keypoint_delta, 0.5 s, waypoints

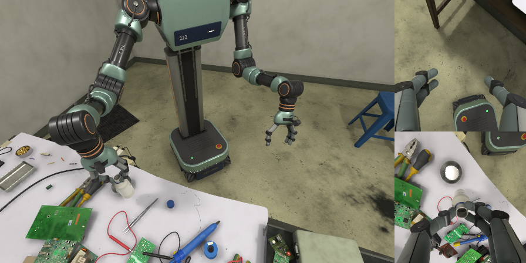R -293 506 289, 1 100 1, 91 -2 42, 12, tips 0 -14 144, 12 15 146, -12 14 146. L 330 640 523, -7 92 -39, -97 -16 -20, 86, tips 0 54 146, 12 -49 147, -12 -49 147. Camera 688, -4 72 69, 100 6 0

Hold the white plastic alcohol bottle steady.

R593501433512499503490499493t500510496i500491497m500493498 L471507477490457462457461415t500485499i500511499m500511499
